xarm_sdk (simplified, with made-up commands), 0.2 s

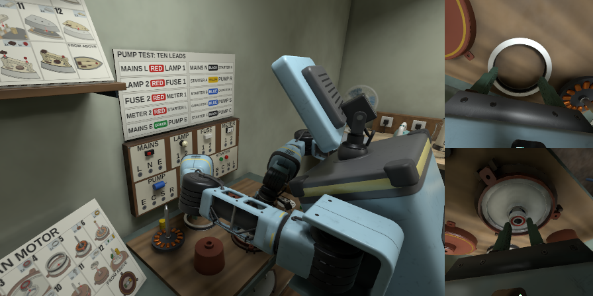R 404 5 64, 24 24 -94, -71 70 -1, 32. L 619 69 67, -1 -1 -100, -26 97 0, 85. Base. Camera -31 664 651, 63 -70 -33, -74 -67 1
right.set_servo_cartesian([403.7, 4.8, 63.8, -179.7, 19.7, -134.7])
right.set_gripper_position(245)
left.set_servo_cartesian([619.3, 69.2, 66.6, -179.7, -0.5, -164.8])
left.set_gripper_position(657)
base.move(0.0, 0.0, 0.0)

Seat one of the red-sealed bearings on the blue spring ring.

right.set_servo_cartesian([403.7, 4.8, 59.6, -179.7, 19.7, -134.7])
right.set_gripper_position(1)
